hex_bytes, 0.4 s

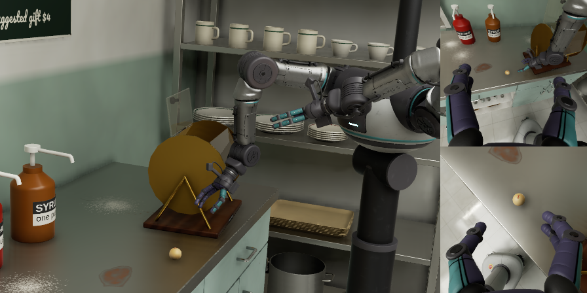R -1 551 1607, -53 75 -40, -52 8 85, 60, tips 0 -36 97, 8 35 97, -8 35 97. L 164 276 1417, -73 43 54, 59 0 81, 83, tips 0 50 96, 8 -49 97, -8 -49 97. Camera 685, 1 24 97, 100 -6 0

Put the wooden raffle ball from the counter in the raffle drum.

7A680AB146456F48C7477800800800800800800800800800800800800800800800000800800800800800800800800800
